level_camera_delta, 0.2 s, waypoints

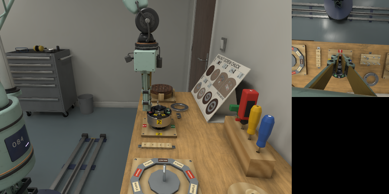R 4 329 715, 0 100 0, 14 0 99, 11. Camera 432, 0 38 93, 100 0 0

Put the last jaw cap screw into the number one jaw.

R500501500500500500511
